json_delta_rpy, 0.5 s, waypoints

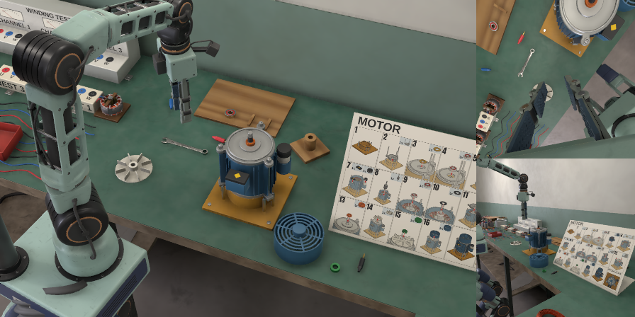R 403 -7 259, 0 1 -100, -60 -80 -1, 38. Camera -557 -752 1358, 58 36 -73, 51 -86 -2

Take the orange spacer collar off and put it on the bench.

{"arm": {"position": {"x": 38.0, "y": -151.0, "z": -6.8}, "rotation": {"roll": -0.5, "pitch": 0.0, "yaw": -0.1}}}
